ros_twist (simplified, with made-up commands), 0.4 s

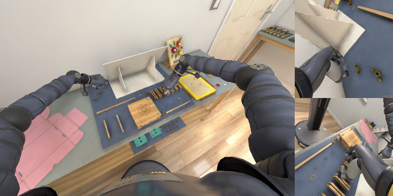R 552 -208 78, 4 4 -100, -59 81 0, 18, tips 17 24 107, 17 70 108, 6 44 74, -10 39 65, -22 38 59. L 704 248 42, 35 13 -93, -34 94 0, 4, tips 18 -33 106, 18 -59 108, 6 -44 72, -10 -40 64, -21 -39 58. Base. Head -8 53. Camera 124 -10 632, 59 -8 -80, -13 -99 0

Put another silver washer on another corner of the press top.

right_twist: {linear: {x: 0.005, y: -0.193, z: -0.095}, angular: {x: -0.06, y: 0.11, z: -0.32}}
right_gripper: {position: 0.018}
right_thumb: {thumb_x: 0.000, thumb_y: 0.000, thumb_z: 0.000}
right_index: {index_x: 0.000, index_y: 0.000, index_z: 0.000}
right_middle: {middle_x: 0.000, middle_y: 0.000, middle_z: 0.000}
right_ring: {ring_x: 0.000, ring_y: 0.000, ring_z: 0.000}
right_little: {little_x: 0.000, little_y: 0.000, little_z: 0.000}
left_twist: {linear: {x: -0.206, y: -0.176, z: 0.051}, angular: {x: 0.00, y: 0.00, z: 0.00}}
left_gripper: {position: 0.001}
left_thumb: {thumb_x: -0.003, thumb_y: -0.002, thumb_z: 0.001}
left_index: {index_x: 0.000, index_y: 0.000, index_z: 0.000}
left_middle: {middle_x: 0.000, middle_y: 0.000, middle_z: -0.007}
left_ring: {ring_x: 0.000, ring_y: -0.002, ring_z: -0.006}
left_little: {little_x: -0.001, little_y: -0.003, little_z: -0.002}
cmd_vel: {linear: {x: 0.000, y: 0.000}, angular: {z: 0.000}}
head: {pan: 0.00, tilt: 0.00}
